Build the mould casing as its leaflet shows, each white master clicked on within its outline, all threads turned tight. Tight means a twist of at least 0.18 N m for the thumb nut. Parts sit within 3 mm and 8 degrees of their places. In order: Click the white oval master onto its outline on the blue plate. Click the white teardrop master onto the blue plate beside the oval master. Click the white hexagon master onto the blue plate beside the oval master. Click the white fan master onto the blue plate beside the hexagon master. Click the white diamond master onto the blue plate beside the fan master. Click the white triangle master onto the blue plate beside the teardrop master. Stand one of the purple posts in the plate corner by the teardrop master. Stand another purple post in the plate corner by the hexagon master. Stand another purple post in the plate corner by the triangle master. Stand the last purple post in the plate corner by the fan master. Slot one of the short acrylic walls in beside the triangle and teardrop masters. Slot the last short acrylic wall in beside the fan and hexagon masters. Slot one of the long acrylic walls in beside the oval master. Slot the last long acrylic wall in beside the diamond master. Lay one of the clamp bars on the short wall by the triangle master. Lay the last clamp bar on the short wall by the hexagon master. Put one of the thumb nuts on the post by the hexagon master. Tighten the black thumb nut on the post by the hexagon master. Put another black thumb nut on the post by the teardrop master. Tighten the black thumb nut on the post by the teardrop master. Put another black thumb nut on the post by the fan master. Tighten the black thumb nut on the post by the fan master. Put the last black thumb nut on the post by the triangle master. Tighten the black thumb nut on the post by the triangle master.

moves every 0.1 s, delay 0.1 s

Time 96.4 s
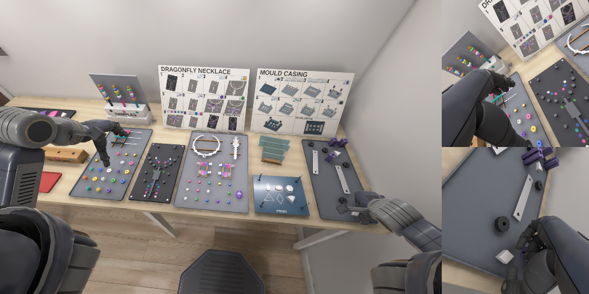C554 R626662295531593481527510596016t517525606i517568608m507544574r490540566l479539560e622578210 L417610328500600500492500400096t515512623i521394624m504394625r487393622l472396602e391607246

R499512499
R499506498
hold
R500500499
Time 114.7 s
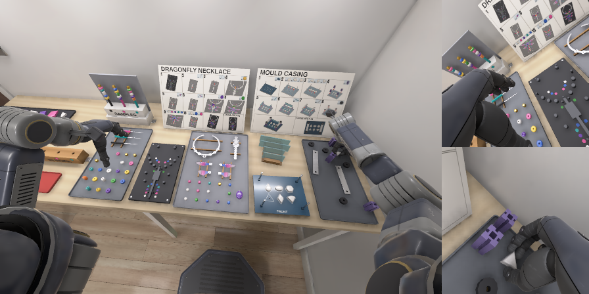C554 R636663363500600500599500511019t514529625i523564625m506561625r490540566l478539560e602594283 L417610328500600500492500400096t515512623i521394624m504394625r487393622l472396602e391607246

R502501498500500500500t501507500m500495500
Rt501503499i500496500m500495500
Ri500495500m500495500
Ri500495500m500494499
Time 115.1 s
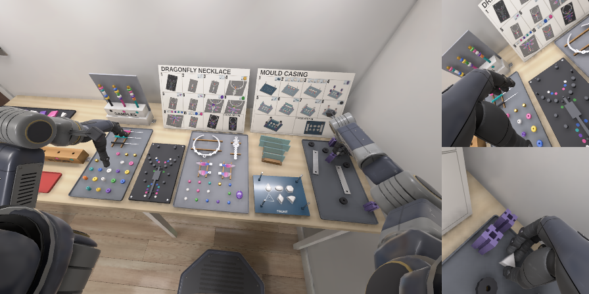C554 R636662363500600500599500512014t514530626i524560625m506557626r490540566l478539560e603594283 L417610328500600500492500400096t515512623i521394624m504394625r487393622l472396602e391607246

Ri500494500m500499499
Ri500494499
Ri500493499
Rt501510498i499496498m500495498r500500499l501500499
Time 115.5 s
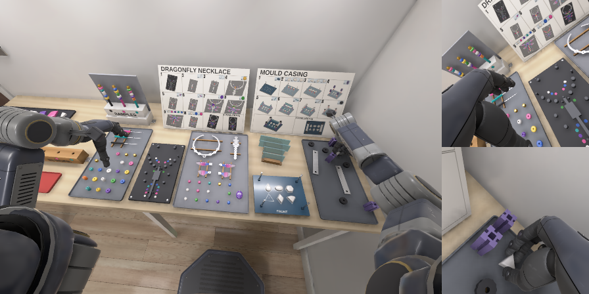C554 R636662363500600500599500511013t515528625i524557626m506555625r490540566l478539560e603594282 L417610328500600499492500400096t515512623i521394624m504394625r487393622l472396602e391607246

Rt501516496i498494497m499492497r500500497l501500497
Rt502520494i497492496m499490496
Rm499492496r500500497l501500497
Rr500500497l501500497
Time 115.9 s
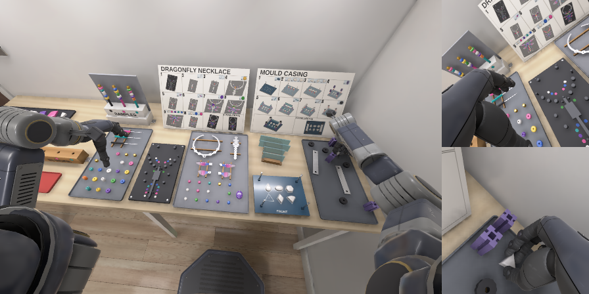C554 R636663363500600500599500511010t514530625i524555625m506553625r490540564l479539557e603594282 L417610328500600499492500400096t515512623i521394624m504394625r487393622l472396602e391607246

Rm500492496r500500497
Rr500500497l500500498
R500498498r500500497l500500498
R497487497500499500500
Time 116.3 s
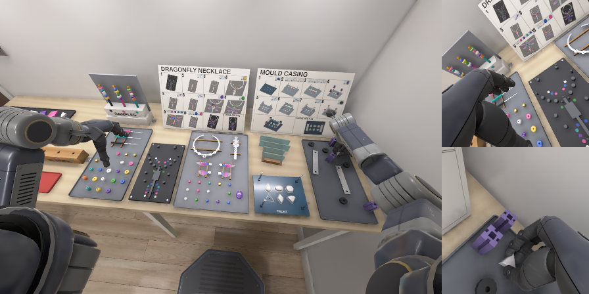C554 R636663363500600500599500512010t514530625i524556625m506554625r490540560l479539554e603594282 L417610328500600499492500400096t515512623i521394624m504394625r487393622l472396602e391607246

R492474494500496500500r500501498l500501498
R482465488501491500500e521496479
R471464481500487500500e523496471
R462472475500483500500i498491497r499501499l500501499e519502468
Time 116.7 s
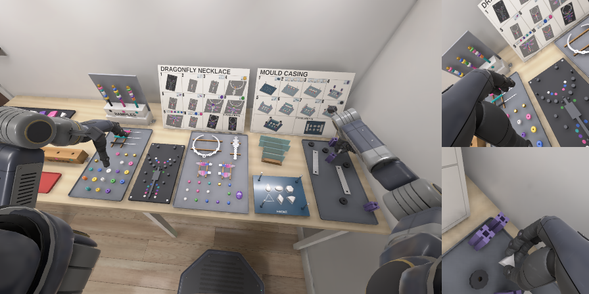C554 R631653360500600501598500518009t515531625i524556625m506554625r491540558l479540552e608593276 L417610328500600499492499400096t515512623i521394624m504394625r487393622l472396602e390606245

R455482472500481500500e514507467
R452489470499479501500e510508469
R450492470499478501500r500501499l500501499e508507472
R450493469499478500500e506506475
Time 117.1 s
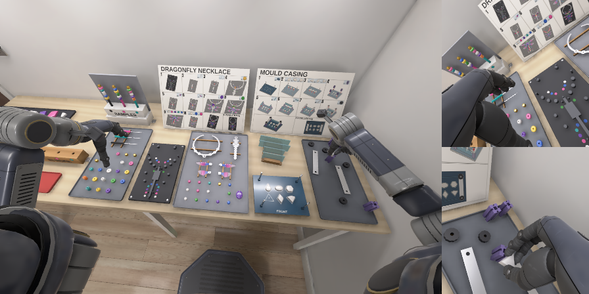C554 R613644349501600501589499545009t515531624i525556626m506554625r490541557l478541551e616595262 L417610328500600499492499400096t515512623i521394624m504394625r487393622l472396602e391607246

R450492469499478500500e505504478
R448492468499477501500r500502499e504502480
R447494468499477501500e504501483
R449498469500477501500e502501487
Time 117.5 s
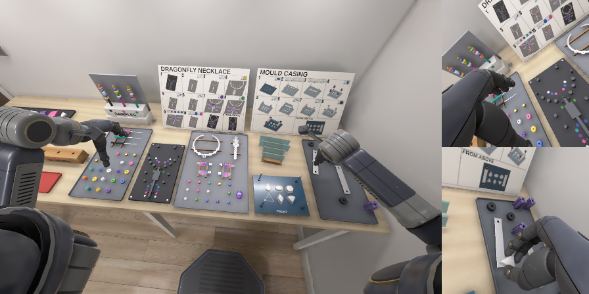C554 R591640336501600501570499572009t515531624i525556626m506554625r490542556l478542551e618597251 L417610328500600499492499400096t515512623i521394624m504394625r487393622l472396602e391606246

R450502470500478501500e501502490
R452510470499479500500
R453518471499479500500
R454524472500479501500
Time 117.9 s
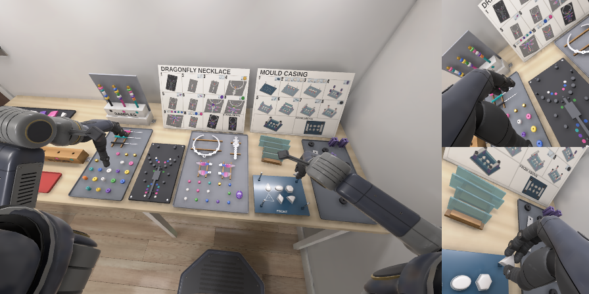C554 R572640324500600501546499589009t515531624i525556626m506554625r490543555l478542550e618598247 L417610328500600499492499400096t515512623i521394624m504394625r487393622l472396602e391606246

R456527473500480501500e497505500
R464526477500484500500
R475522484500489500500
R487513491500494501500
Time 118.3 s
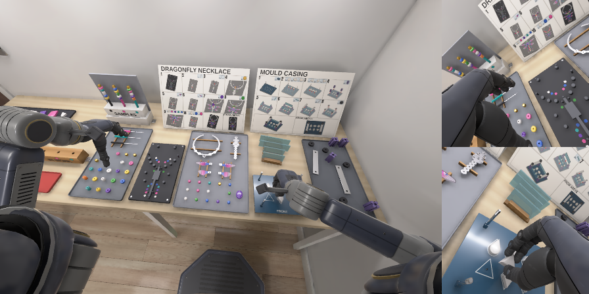C554 R551653311500600501515499599009t515531624i525556626m506554625r490543555l478542550e617601246 L417610328500600499492500400096t515512623i521394624m504394625r487393622l472396602e391606246

hold
hold
hold
hold
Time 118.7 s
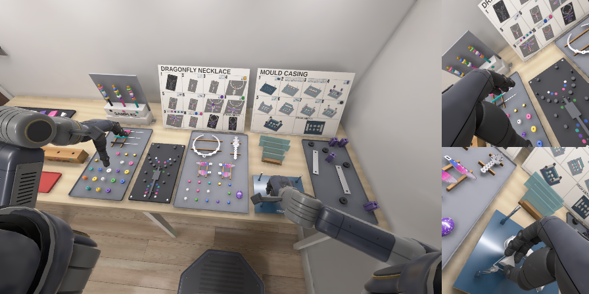C554 R548656309500600501509499600009t515531624i525556626m506554625r490543555l478542550e616602246 L417610328500600499492499400096t515512623i521394624m504394625r487393622l472396602e391606246

hold
hold
R501500500
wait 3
R500504498499500499500
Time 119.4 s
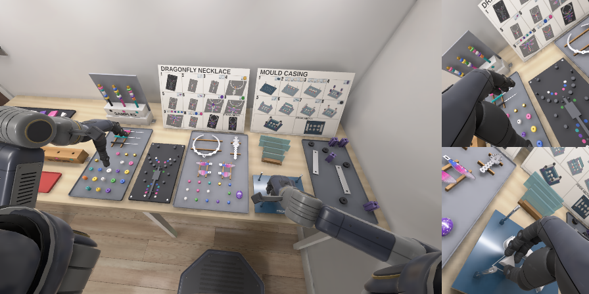C554 R548656309500600501509499600009t515531624i525556626m506554625r490543555l478542550e616602246 L417610328500600499492499400096t515512623i521394624m504394625r487393622l472396602e391606246

R501508498
R501509499
R500507499t501513496i498493497m499494497
R500504499t500504499i499498499m500498499
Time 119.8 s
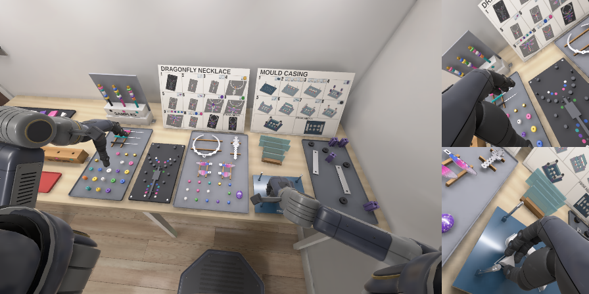C554 R548659309501600500509500600009t515531624i525556626m506554625r490543555l478542550e616602246 L417610328500600499492499400096t515512623i521394624m504394625r487393622l472396602e391606246

Rt500499500i500501500m500502501
Rt500497500i500502500m501504501
Rt500496500i500503500m500504500
Rt500496500i500503500m500505500
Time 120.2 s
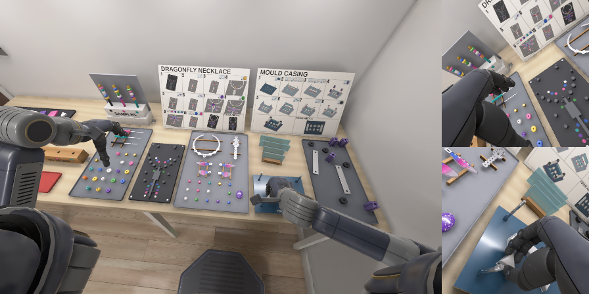C554 R548660309500600500509500600012t515529625i525558626m506554625r490543555l478542550e616603246 L417610328500600499492500400096t515512623i521394624m504394625r487393622l472396602e391606246

Rt500497500i500507499m500510500r500498504l500498504
Rt500501500i499506499l500499503
Rt500504500m500505500r500498507l501498506
Ri499500500r500499504l501499503
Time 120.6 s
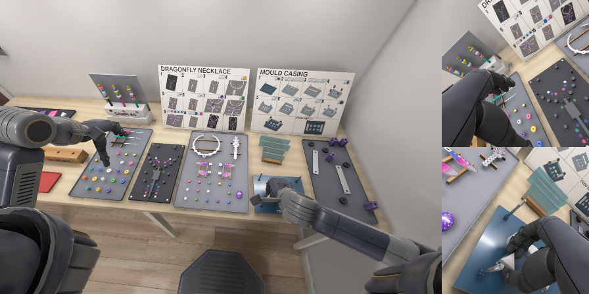C554 R548660309500600500509500600022t515526624i525563625m506562625r490542558l478541552e616603246 L417610328500600499492499400096t515512623i521394624m504394625r487393622l472396602e391606246

R500499499m500499500l500500502
Ri500499501r500500502l500500502
R500499499
R500494499r500500502
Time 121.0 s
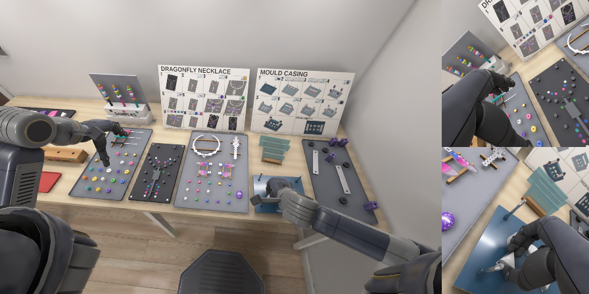C554 R548660309500600500509500600020t515529625i524564625m506564625r490541563l478540557e616603246 L417610328500600499492499400096t515512623i521394624m504394625r487393622l472396602e391606246

R500489499500499500500r500500502l500500502
R499492497
R499497496500500500500
hold
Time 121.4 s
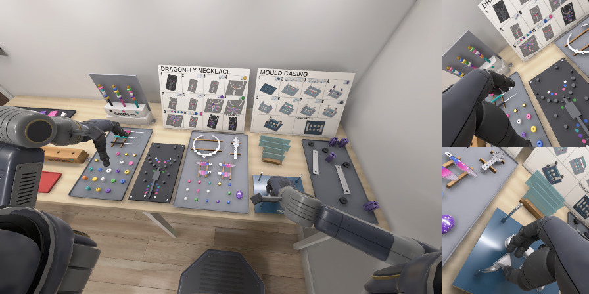C554 R548657309501600500508500600020t515529625i524564626m506564625r490541565l478539559e616602246 L417610328500600499492499400096t515512623i521394624m504394625r487393622l472396602e391606246

hold
R500500499t500505500i500494500m500496500
hold
Rt500505500i500493499m500495500
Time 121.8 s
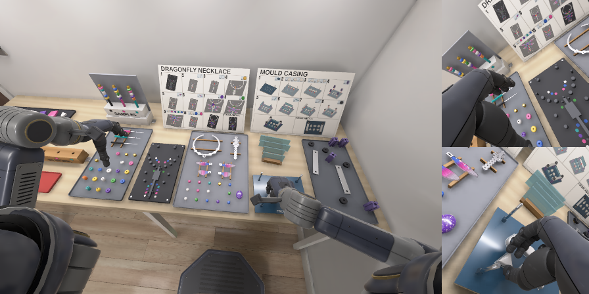C554 R548657308500600500509500600015t515532625i524561626m506562625r490541566l478539559e616602246 L417610328500600499492499400096t515512623i521394624m504394625r487393622l472396602e391606246

Rt500505500i500493499m500495500
Rt500505500i500494500m500495500
Rt500505500i500495500m500495500
Rt500505500m500495500
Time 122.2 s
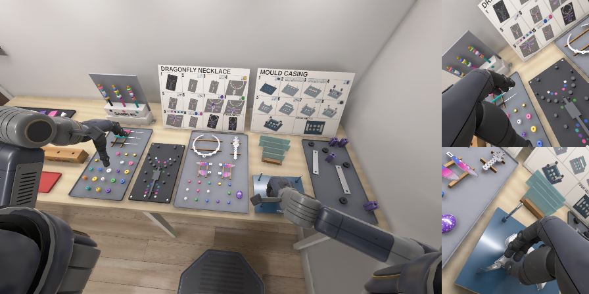C554 R548657308500600500509500600002t515538625i524553626m506556625r490541566l478539559e616602246 L417610328500600499492499400096t515512623i521394624m504394625r487393622l472396602e391606246

Rm500497500
R500500499t500505498i499497499m500498499l501500500
R500504499t501511496i498494498m500496498r500500498l501500498
R500508499t501516494i497492497m499493497r500500497
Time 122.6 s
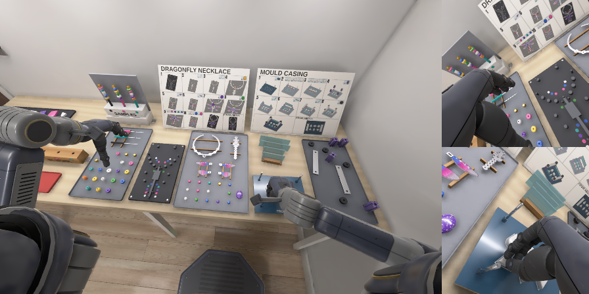C554 R547657308500600500509500600000t515542624i524551625m506552625r490541566l479539559e616602246 L417610328500600499492499400096t515512623i521394624m504394625r487393622l472396602e391606246

R500508499t501507498i499496499m500498499l501500497
R501510498t501505498i500497499r500500497
Rt501507497m500498499r500500497l500500498
Ri499496499l500500498
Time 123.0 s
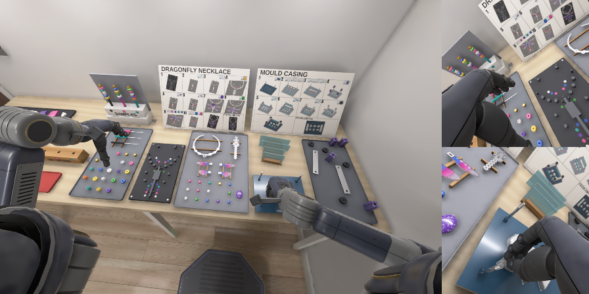C554 R547658309500600501509499600000t514543624i524550625m506551624r490541562l479540556e616603246 L417610328500600500492500400096t515512623i521394624m504394625r487393622l472396602e391607247

R501501499t501506498m500498500r500501498
R502494498l500501499
R501494498i499497499
R501496498t501508498
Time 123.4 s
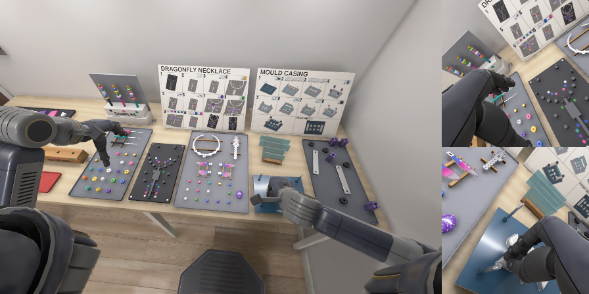C554 R548657308501600500509500600000t514542624i524549625m506551624r490541560l479540554e616602246 L417610328500600499492499400096t515512623i521394624m504394625r487393622l472396602e391606246

Rt501509497i499496498m499497498
R500499499t502510497l500500499
Rt502511496i498495498m499496498r499500499
Rt502512496i498495498m500495498r499501498
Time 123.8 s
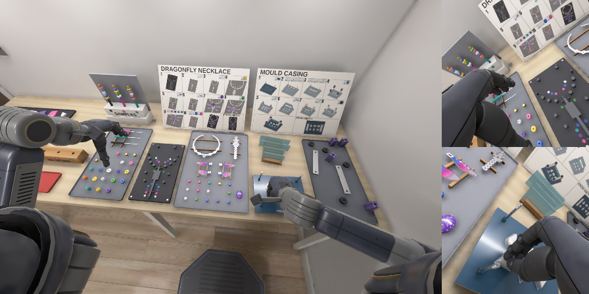C554 R548656308500600500509500600000t515543624i524549625m506551624r490542560l479541554e616602246 L417610328500600500492500400096t515512623i521394624m504394625r487393622l472396602e391606246

R505495503500502500500t501509497i498497499m500497499r500500499
R514486508500505500500t501497499i500506500m501506500r500500502l500500502
R526478514500508500500t500485500i500516500m500514500r500499505l500499504e508487498
R537475521500511500500t500480501i501516500m500514500r500499503l500499503e510484497
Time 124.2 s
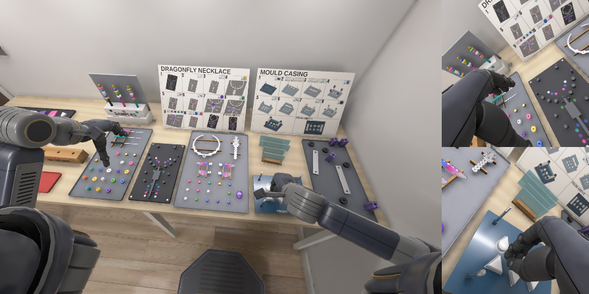C554 R552652311500600500514500599000t515543623i523553626m506554624r490542560l478540554e617601246 L417610328500600499492499400096t515512623i521394624m504394625r487393622l472396602e391606246

R544475525500513500500i500514500m500514501r500500502e509485497
R548477527500514500500i500507500r500500502l501500502e507487499
R549483528500515500500m500504501e506489501
R548492529501515500500r500500502e503493503
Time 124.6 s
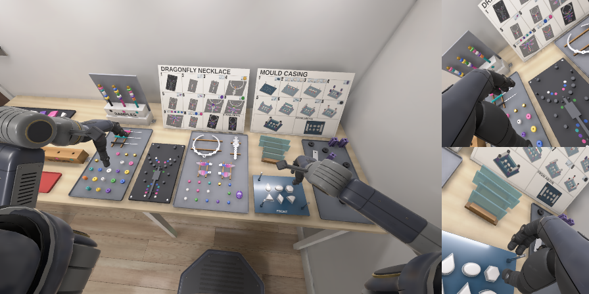C554 R571642323500600499534501594030t515524625i524569625m506570625r490541563l478539558e620595244 L417610328500600499492500400096t515512623i521394624m504394625r487393622l472396602e391606246

R548500529501515499500r500500502l500500501e501496505
R547505527500515499500l500500501e500498508
R547507527500515500500r500499501e499499510
R547508528501515500500e498500513
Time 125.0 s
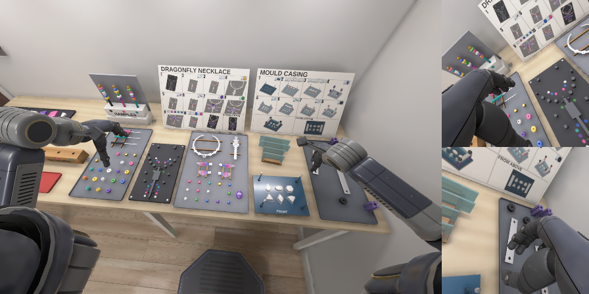C554 R592643336500600499554501584032t515523625i524569626m506570626r490541566l479539559e621593247 L417610328500600499492500400096t515512623i521394624m504394625r487393622l472396602e391607246

R548508527501515499500e497499516
R547508527501514499500e496499519
R542508525501513499500e495498521
R536507521501512499500e495498521
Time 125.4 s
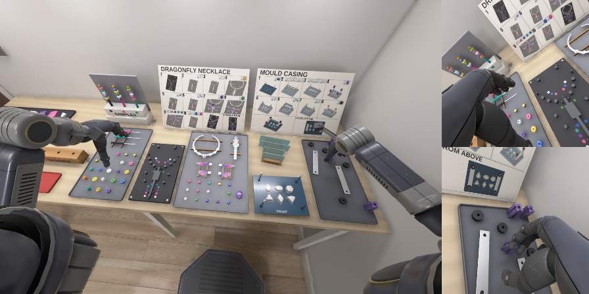C554 R613647348500600499571501570032t515523625i524569626m506570626r490540566l479539559e620592253 L417610328500600500492500400096t515512623i521394624m504394625r487393622l472396602e391607246

R526504514501508499500
R511502506
hold
R499499498
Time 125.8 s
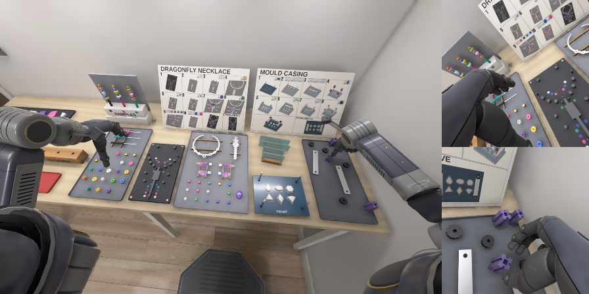C554 R622648354500600500578500563031t515523625i524569626m506570626r490540566l479539559e618591259 L417610328500600499492499400096t515512623i521394624m504394625r487393622l472396602e390606245

R500499498500500500500
hold
hold
R500508500
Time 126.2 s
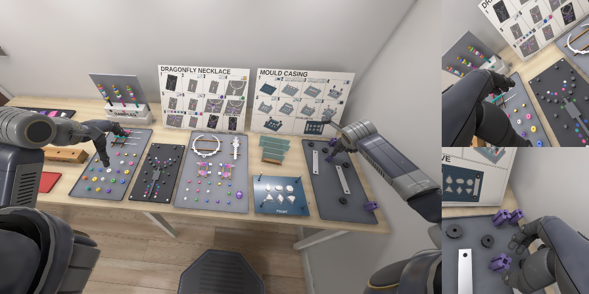C554 R622648354500600500578500563031t515523625i524569626m506570626r490540566l479539559e618591259 L417610328500600499492500400096t515512623i521394624m504394625r487393622l472396602e391606246

R501516500
R501518500
R500514499
R500508499
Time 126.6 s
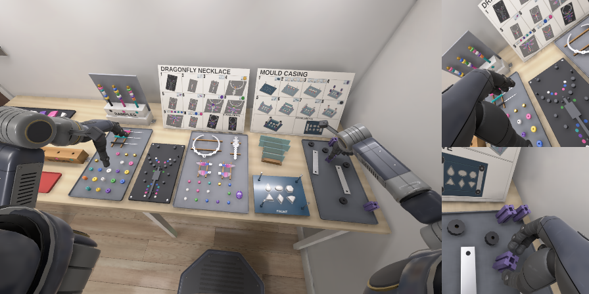C554 R622655354500600500578500563031t515523625i524569626m506570626r490540566l479539559e617594260 L417610328500600499492499400096t515512623i521394624m504394625r487393622l472396602e390606246

hold
hold
Rt500505500i500495500m500495500
Rt500506500
Ri500494500m500494500
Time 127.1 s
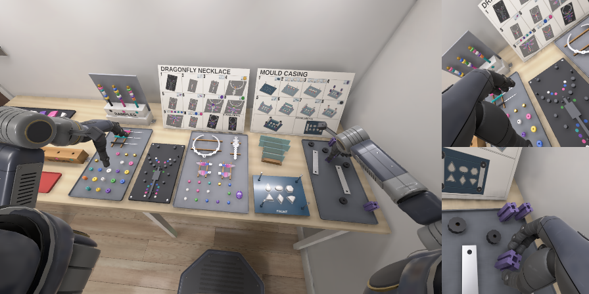C554 R622656354500600500578500563030t515524625i524569626m506569626r490540566l479539559e616595260 L417610328500600499492499400096t515512623i521394624m504394625r487393622l472396602e391607246

Rt500505500i500494500m500494500
Rt500505500i500494500m500494500
Rt500502499i500499499m500499499
Rt501507498i499497499m500498498r500500499l500500499
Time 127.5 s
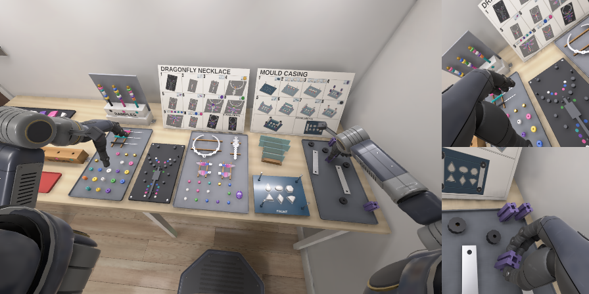C554 R622656354500600500578500563019t515529625i524562626m506563626r490540566l479539559e616595260 L417610328500600499492499400096t515512623i521394624m504394625r487393622l472396602e391606246

Rt501513496i499495498m500495497r500500497l500500497
Rt502516495i499493498m500493497l501500497
Rt501514496r500500497
Rt501514496i499492498r500500497l501501498
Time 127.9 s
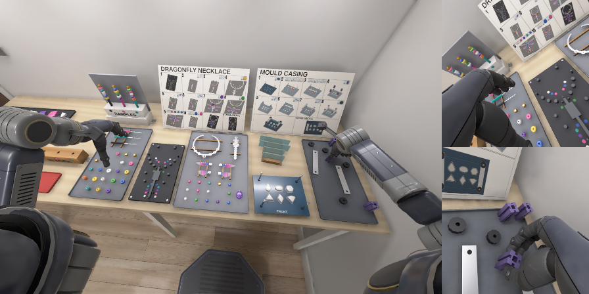C554 R622656354500600500578500563018t515530624i524562626m506563625r490540563l478540557e616595260 L417610328500600499492499400096t515512623i521394624m504394625r487393622l472396602e391607246

Rm499492497l501501498
Rr500500497l500500498
R498498498r500500497l500500498
R490492496500498500500
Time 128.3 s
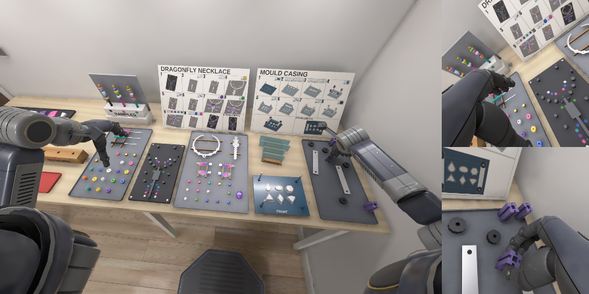C554 R622656354500600500578500563017t515530624i524562626m506562625r490540560l479540554e616595260 L417610328500600499492499400096t515512623i521394624m504394625r487393622l472396602e390607246

R480485493500495500500m500493498r500501498l500501498e505494495
R466483488500490500500e506494492
R454485485500487500500e504498491
R450486484500486500500r500501499l500501499e502501493
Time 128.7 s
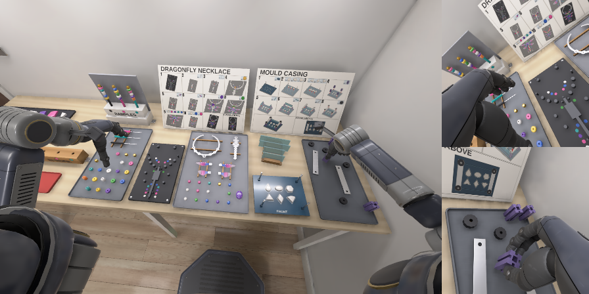C554 R613651351500600500572500569017t515530624i524562626m506562626r490541558l479541552e618593257 L417610328500600499492499400096t515512623i521394624m504394625r487393622l472396602e390607245

R449487483500486500500e501501496
R448487483500486501500e500500499
R447487483500485501500t502514496r499501499e499499503
R447487483500485501500e498499507
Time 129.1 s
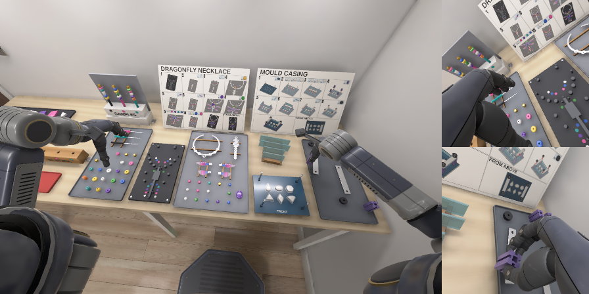C554 R591645344500600501556499583017t515530624i524562626m506562626r490542557l478542551e619594255 L417610328500600499492499400096t515512623i521394624m504394625r487393622l472396602e391606246

R448487483499485500500e497499512
R448487483499485500500e496499515
R448487483500486501500e494499518
R448488483500486501500e491500521
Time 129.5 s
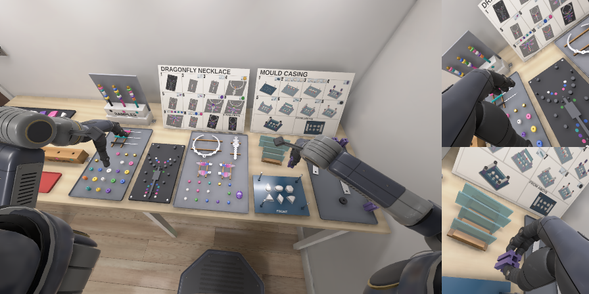C554 R570640338500600500538499593017t515530624i524562626m506562626r490542556l478542551e618593259 L417610328500600499492499400096t515512623i521394624m504394625r487393622l472396602e391607246

R449489483500485500500e489500525
R454493485500487501500e487501524
R462497488499489501500
R479499492
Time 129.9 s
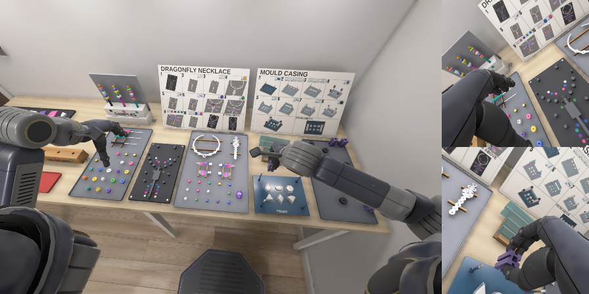C554 R545635330500600501515499599017t515530624i524562626m506562626r490542556l478542551e613593269 L417610328500600499492499400096t515512623i521394624m504394625r487393622l472396602e391606246

R494500496500498500500
hold
R501500499500500501500
hold
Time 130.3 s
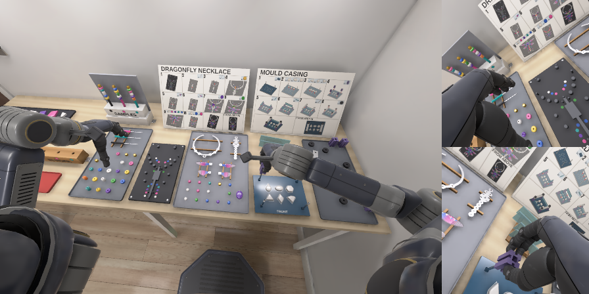C554 R540635328500600500509500600017t515530624i524562626m506562626r490542556l478542551e611594272 L417610328500600499492499400096t515512623i521394624m504394625r487393622l472396602e391606246

R501500500
R501504499501499500500
R500510498502499501500
R500520498502499501500
